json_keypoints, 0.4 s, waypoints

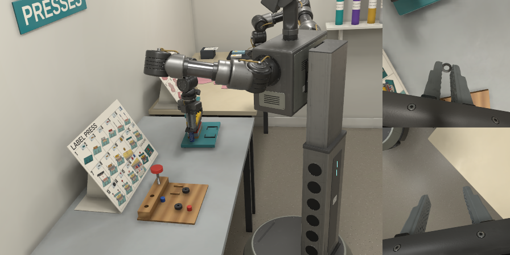R 461 -470 991, 0 0 -100, 99 -13 0, 52. L 417 256 963, 0 0 -100, -100 7 0, 14. Base. Camera -687 1573 1759, 58 -69 -43, -79 -61 -9
{"right": {"points": [460.6, -469.3, 1111.0, 425.2, -465.1, 990.9, 496.5, -474.5, 991.1]}, "left": {"points": [417.2, 255.4, 1082.6, 400.0, 257.0, 962.6, 434.3, 254.7, 962.6]}, "base": [0.0, 0.0, 0.000]}

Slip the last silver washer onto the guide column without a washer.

{"right": {"points": [460.5, -469.5, 1111.2, 425.1, -465.2, 991.2, 496.3, -474.6, 991.3]}, "left": {"points": [487.7, 177.1, 1135.0, 472.3, 177.7, 1014.9, 504.2, 176.1, 1015.1]}}
